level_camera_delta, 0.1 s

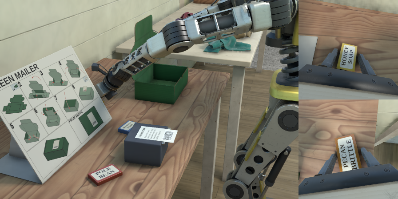R 1 593 1804, -55 84 0, 1 0 100, 75. L -220 593 1344, -60 71 36, 52 0 86, 63. Base. Camera 612, 0 40 92, 100 0 0

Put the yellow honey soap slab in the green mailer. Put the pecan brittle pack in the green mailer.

R499500500500500500500 L500501500
